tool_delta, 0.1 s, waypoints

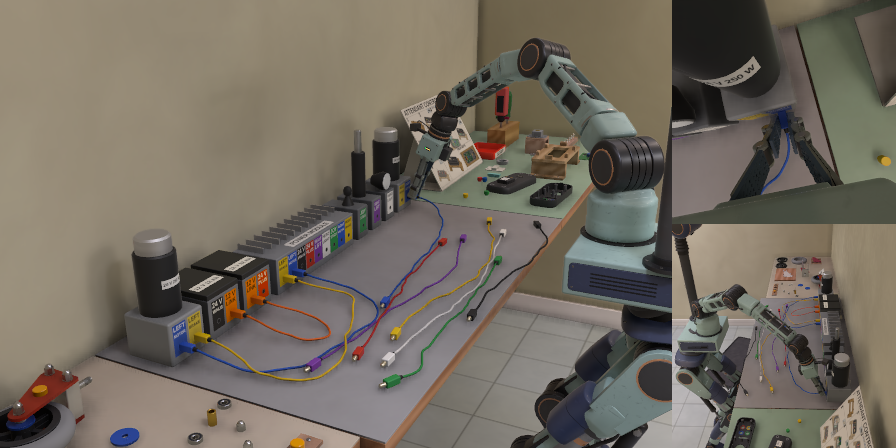R 210 609 2034, -33 92 19, 49 -1 87, 14. Base. Camera 661, -1 33 95, 100 3 0

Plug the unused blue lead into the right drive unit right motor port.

R501500498500499500512 B500500500
